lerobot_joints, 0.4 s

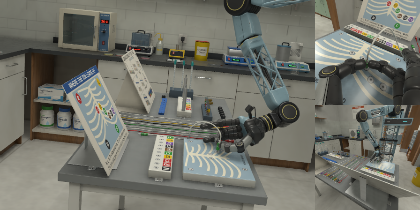R joints 50 98 2 120 -52 -87 49, 476 -125 856, 90 16 -40, 23 -97 12, 3, tips 0 -15 158, 30 96 176, 0 11 161, -30 95 176. Torso joints 829. Camera 908 1138 1298, -15 -96 -24, -99 13 9
{"j1.pos": 50.3, "j2.pos": 98.3, "j3.pos": 2.3, "j4.pos": 119.9, "j5.pos": -52.0, "j6.pos": -86.5, "j7.pos": 48.7, "grip.pos": 2, "thumb_x.pos": 0.0, "thumb_y.pos": -15.2, "thumb_z.pos": 158.5, "index_x.pos": 30.3, "index_y.pos": 95.6, "index_z.pos": 176.0, "middle_x.pos": 0.0, "middle_y.pos": 10.9, "middle_z.pos": 161.0, "ring_x.pos": -30.3, "ring_y.pos": 95.4, "ring_z.pos": 176.0, "t1.pos": 829.1}

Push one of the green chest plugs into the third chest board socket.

{"j1.pos": 50.1, "j2.pos": 98.2, "j3.pos": 2.5, "j4.pos": 119.8, "j5.pos": -51.4, "j6.pos": -86.0, "j7.pos": 48.7, "grip.pos": 0, "thumb_x.pos": 0.0, "thumb_y.pos": 1.8, "thumb_z.pos": 146.3, "index_x.pos": 30.3, "index_y.pos": 95.2, "index_z.pos": 176.2, "middle_x.pos": 0.0, "middle_y.pos": -15.6, "middle_z.pos": 141.3, "ring_x.pos": -30.3, "ring_y.pos": 95.6, "ring_z.pos": 176.0, "t1.pos": 828.9}
